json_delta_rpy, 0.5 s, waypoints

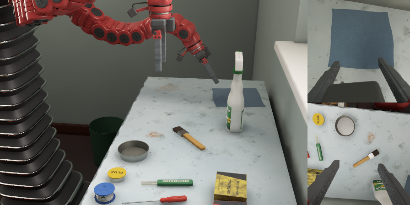R 631 -391 1169, 0 0 -100, 0 100 0, 80. L 789 49 959, 52 -3 -85, 18 -97 14, 80. Camera 801 -1465 1526, -16 90 -41, 99 17 -2

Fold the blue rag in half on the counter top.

{"right": {"position": {"x": 0.2, "y": 0.2, "z": 1.3}, "rotation": {"roll": -0.2, "pitch": 0.0, "yaw": -0.1}}, "left": {"position": {"x": -17.4, "y": -13.1, "z": -10.6}, "rotation": {"roll": 9.8, "pitch": -11.6, "yaw": -3.0}}}
